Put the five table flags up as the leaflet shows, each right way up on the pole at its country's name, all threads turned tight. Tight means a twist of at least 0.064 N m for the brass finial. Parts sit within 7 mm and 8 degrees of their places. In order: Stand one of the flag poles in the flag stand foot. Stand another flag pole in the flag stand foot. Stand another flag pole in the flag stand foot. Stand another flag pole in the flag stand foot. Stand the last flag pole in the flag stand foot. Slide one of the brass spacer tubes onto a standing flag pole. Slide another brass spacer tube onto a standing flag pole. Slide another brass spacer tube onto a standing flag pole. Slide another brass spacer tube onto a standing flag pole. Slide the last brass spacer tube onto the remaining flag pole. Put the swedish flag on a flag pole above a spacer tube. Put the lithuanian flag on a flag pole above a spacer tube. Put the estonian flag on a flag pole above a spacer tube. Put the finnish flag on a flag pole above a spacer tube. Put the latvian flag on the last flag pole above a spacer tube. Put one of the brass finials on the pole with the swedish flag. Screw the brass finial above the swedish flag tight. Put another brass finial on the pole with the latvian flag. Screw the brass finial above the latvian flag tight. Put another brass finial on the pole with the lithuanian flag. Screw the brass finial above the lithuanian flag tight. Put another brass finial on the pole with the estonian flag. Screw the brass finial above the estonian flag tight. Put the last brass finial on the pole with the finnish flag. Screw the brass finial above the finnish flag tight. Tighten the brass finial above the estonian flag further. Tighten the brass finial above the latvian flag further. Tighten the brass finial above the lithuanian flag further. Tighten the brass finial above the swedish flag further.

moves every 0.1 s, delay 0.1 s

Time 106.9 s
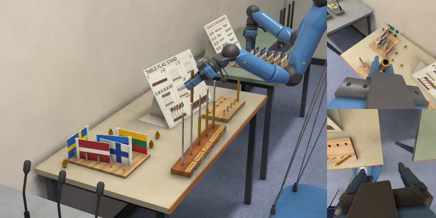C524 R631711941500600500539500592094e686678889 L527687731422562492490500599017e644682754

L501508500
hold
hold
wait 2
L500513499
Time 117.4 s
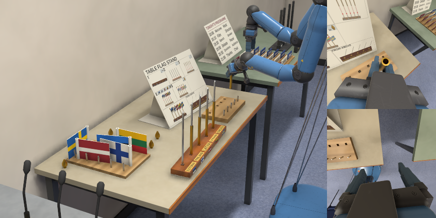C524 R631711941500600500539500592094e686678889 L591724874472562574593499536017e663686773

L470485457499490500500
L470485456500489501500
L471485455500489501500
L471484455499489500500
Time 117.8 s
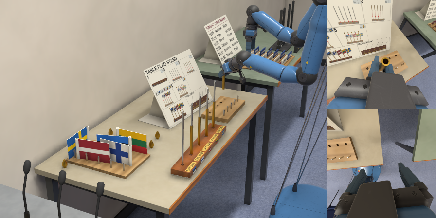C524 R631711941500600500539500592094e686678889 L578718855461562568587500549017e665687768

L471485455499489500500
L471485455500489501500
L472485454500488501500
L472485454500488500500
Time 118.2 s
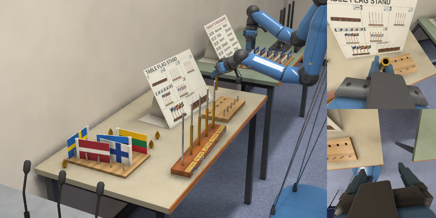C524 R631711941500600500539500592094e687678889 L565711834451562561578500563017e666687766

L473486453500488500500
L473487452500487501500
L474489452499487501500
L474489451499487501500
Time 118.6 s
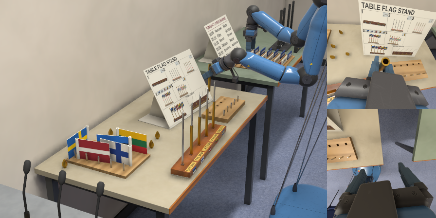C524 R631711941500600500539500592094e687678889 L553705813440562551565500576017e664687765

L475488451500488500500
L476488451501488500500
L476489451500487501500
L477489451500488501500
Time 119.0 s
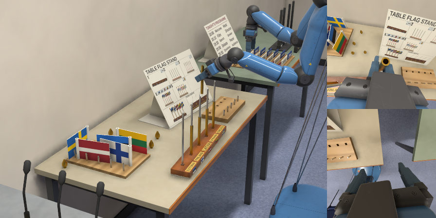C524 R631711941500600500539500592094e687678889 L542700792431561539550500587017e659686763

L478488450500488500500
L478488449500488500500
L478488450500488501500
L479488450500488501500
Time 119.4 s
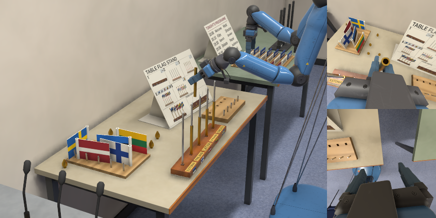C524 R631711941500600500539500592094e687678889 L532695769425561526533500594017e652685760

L480487450500489500500
L481487449500489500500
L482488448500489501500
L485489447500489500500
